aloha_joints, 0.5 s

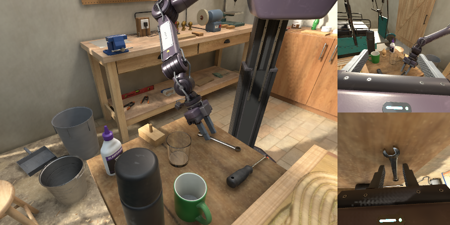R joints -10 59 -27 95 -38 -1 -157, 371 -263 22, 27 51 -82, -88 48 0, 38. L joints -6 53 -4 125 -43 25 -133, 413 77 382, 24 -96 -10, -97 -25 2, 110. Torso joints 851. Camera 945 -322 486, -82 -14 -55, -16 99 -2
[-0.105, 0.928, -0.073, 2.183, -0.748, 0.438, -2.314, 1.00, -0.175, 1.037, -0.473, 1.658, -0.670, -0.014, -2.747, 0.35, 0.851]

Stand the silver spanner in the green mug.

[-0.105, 0.928, -0.073, 2.183, -0.748, 0.438, -2.314, 1.00, -0.162, 1.015, -0.486, 1.639, -0.666, -0.024, -2.757, 0.35, 0.851]
